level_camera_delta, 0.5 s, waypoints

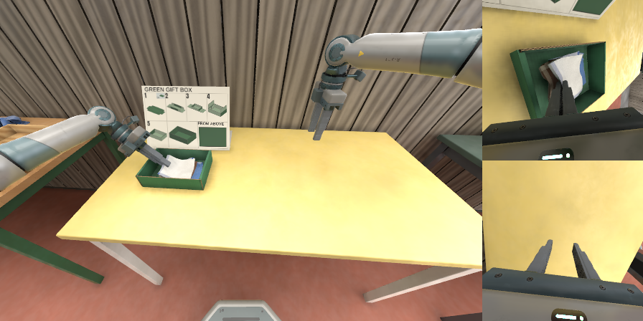R 279 326 527, 0 100 0, 0 0 -100, 49. L -313 458 492, 64 77 -5, 77 -64 -5, 3. Base. Head 0 41. Camera 507, 0 66 75, 100 0 0

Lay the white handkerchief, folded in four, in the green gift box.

R500500500500500500500 L506492500500500501519 B500500500 E499500
